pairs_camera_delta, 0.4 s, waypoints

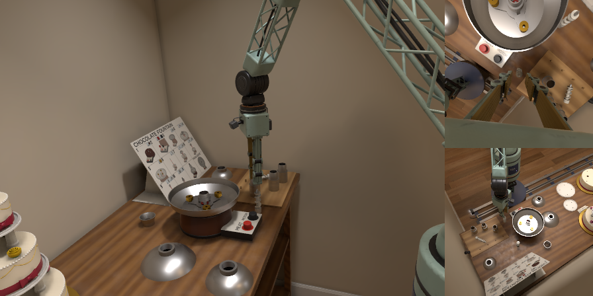R 121 100 1232, 7 94 32, -15 -31 94, 40. Camera 665, -7 -94 -33

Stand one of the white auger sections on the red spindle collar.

position x=+9 y=+72 z=+27 rotation rx=+0.7 ry=+0.8 rz=-0.3
